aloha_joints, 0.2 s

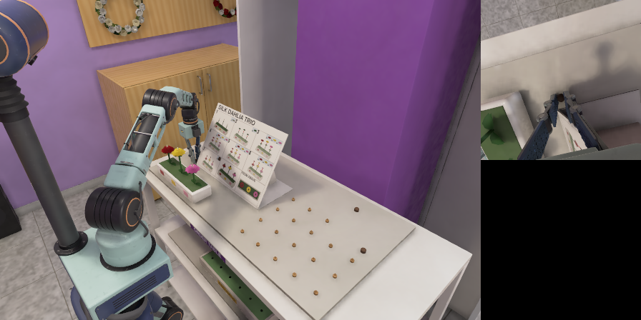R joints -35 61 11 55 -10 65 -43, 536 423 36, 0 0 -100, 100 -4 0, 16. Torso joints 373. Base. Camera -136 -698 819, 55 65 -53, 75 -66 -4
[-0.610, 1.063, 0.191, 0.959, -0.183, 1.138, -0.748, 0.12, 0.373, 0.000, 0.000, 0.000]

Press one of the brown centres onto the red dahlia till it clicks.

[-0.610, 1.063, 0.191, 0.959, -0.183, 1.138, -0.748, 0.06, 0.373, 0.000, 0.000, 0.000]
